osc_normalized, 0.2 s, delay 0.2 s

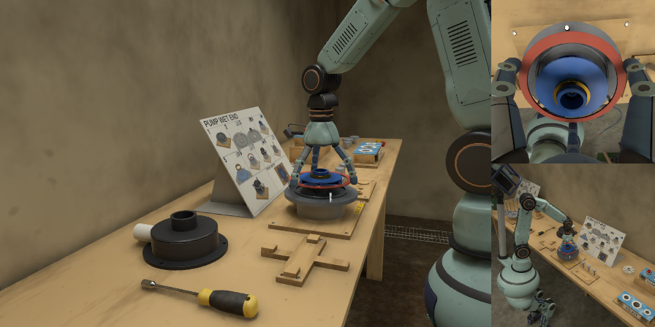R 313 -133 108, 0 0 -100, -56 -83 0, 142, tips 0 -88 143, 74 43 144, -74 42 144. Base. Camera 86 792 372, 42 -88 -23, -91 -42 -4

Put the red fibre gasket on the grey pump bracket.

[0.001, 0.000, -0.030, 0.000, 0.000, 0.000, -1.00, 0.000, 0.000, 0.000, 0.000, 0.000, 0.000, 0.000, 0.000, 0.000, 0.000, 0.000, 0.000]
